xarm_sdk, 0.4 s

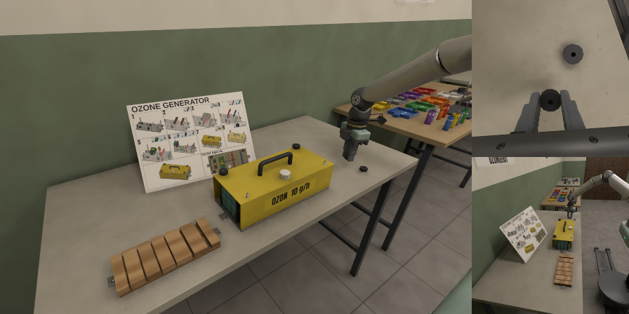R 581 -301 51, 0 0 -100, -92 40 0, 26. Base. Camera 129 469 511, 74 -44 -51, -52 -85 -1
arm.set_servo_cartesian([581.3, -301.2, 50.6, -179.9, 0.0, -113.7])
arm.set_gripper_position(199)
base.move(0.0, 0.0, 0.0)

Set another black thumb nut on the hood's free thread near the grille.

arm.set_servo_cartesian([561.4, -213.5, 114.0, -180.0, 0.1, -79.4])
arm.set_gripper_position(123)
base.move(0.0, -0.1, 0.0)
